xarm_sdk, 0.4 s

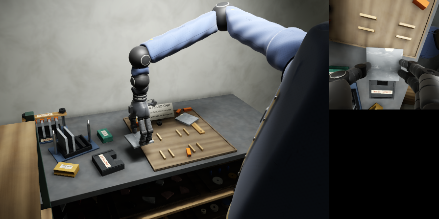R 687 -274 966, 0 0 -100, -88 48 0, 71, tips 0 -45 176, 15 48 178, -15 49 179. Camera 97 611 1654, 41 -78 -46, -87 -49 5
arm.set_servo_cartesian([687.2, -273.8, 966.0, -179.8, 0.2, -118.5])
arm.set_gripper_position(398)
arm.move_thumb(0.0, -45.2, 176.3)
arm.move_index(15.2, 48.5, 178.4)
arm.move_middle(-15.2, 48.6, 178.6)

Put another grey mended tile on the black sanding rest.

arm.set_servo_cartesian([702.3, -247.1, 960.7, -179.9, 0.2, -118.5])
arm.set_gripper_position(317)
arm.move_thumb(0.0, -15.5, 168.6)
arm.move_index(15.2, 22.7, 174.1)
arm.move_middle(-15.2, 22.8, 174.2)
